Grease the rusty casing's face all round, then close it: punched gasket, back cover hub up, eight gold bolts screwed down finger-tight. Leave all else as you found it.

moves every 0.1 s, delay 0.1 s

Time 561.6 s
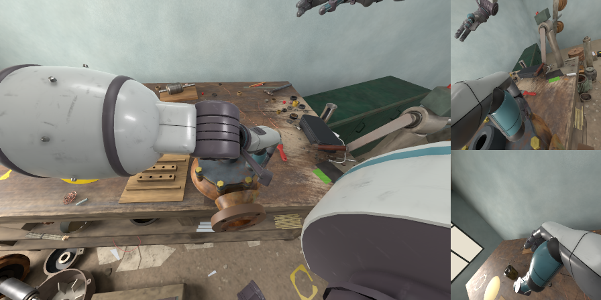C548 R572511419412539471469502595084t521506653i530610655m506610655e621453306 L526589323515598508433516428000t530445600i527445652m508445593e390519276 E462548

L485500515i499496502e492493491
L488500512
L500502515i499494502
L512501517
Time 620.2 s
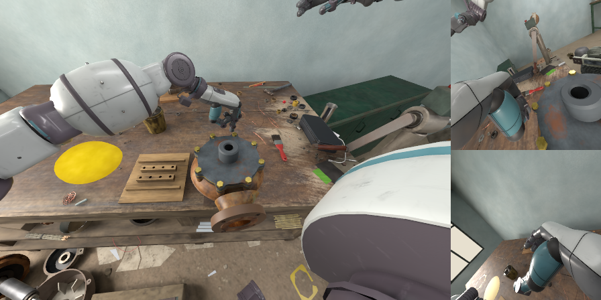C548 R572512419412538471469502595084t521506653i530610655m506610655e621453306 L506589364518598499406517471000t530446600i526439654m508445593e394548280 E462548

hold
L500500500
hold
hold
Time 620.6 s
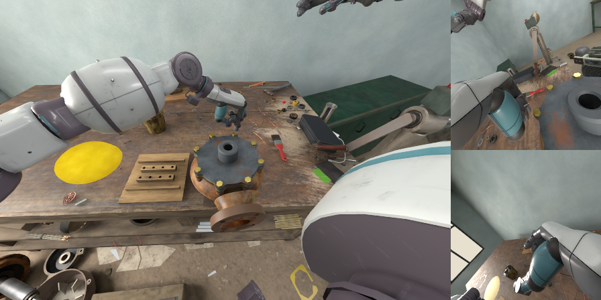C548 R572512419412538471469502595084t521506653i530610655m506610655e621453306 L508589365517598499406517471000t530445600i526440654m508445593e395547282 E462548

hold
L501497501
L501494501
L500489501
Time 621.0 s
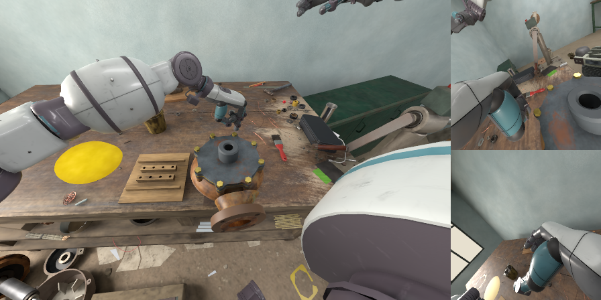C548 R572512419412538471469502595084t521506653i530610655m506610655e621453306 L508588365518598500406517471000t530445600i526440654m508445593e395546282 E462548

L498487499
L490489498
L479494496
L464496494e478501481
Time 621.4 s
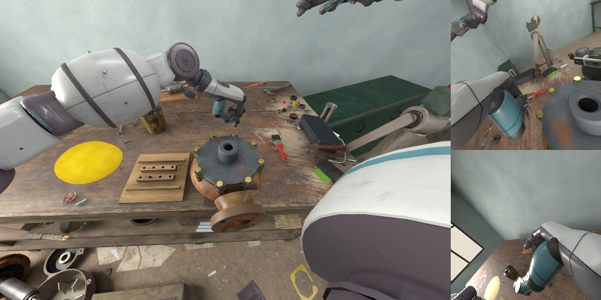C548 R572512419412538471469502595084t521506653i530610655m506610655e621453306 L504584364517598500406517471000t530445600i526440654m508445593e393545280 E462548

L455497492e474500477
L461502494
L476507496
L490506498
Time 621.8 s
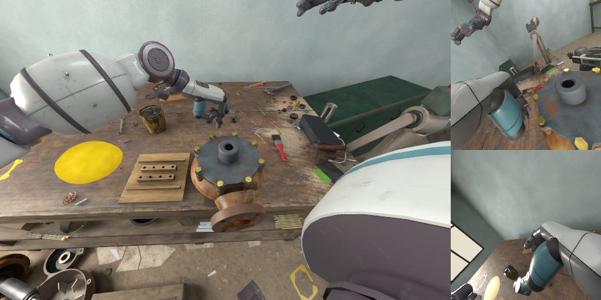C548 R572511419412538471469502595084t521506653i530610655m506610655e621453306 L490584362518598500406517471000t530445600i526440654m508445593e385547272 E462548

hold
hold
hold
hold
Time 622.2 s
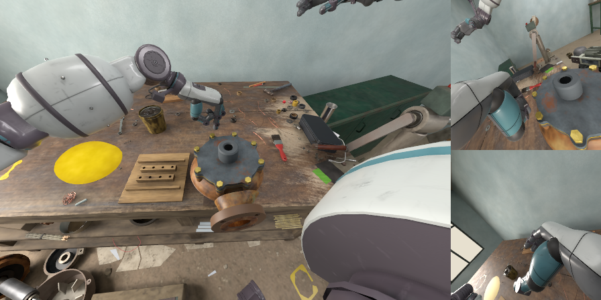C548 R572512419412538471469502595084t521506653i530610655m506610655e621453306 L489585361518598500406517471000t530445600i526440654m508445593e384547272 E462548

hold
L500501501
L500503501
L498508500
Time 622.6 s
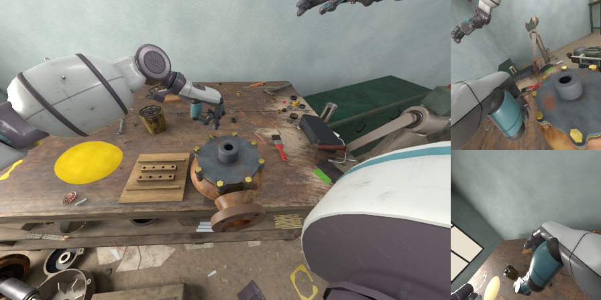C548 R572511419412538471469502595084t521506653i530610655m506610655e621453306 L489585362518598500406517471000t530445600i526440654m508445593e384547272 E462548

L497510500
L497508500
L498505497
L498502490
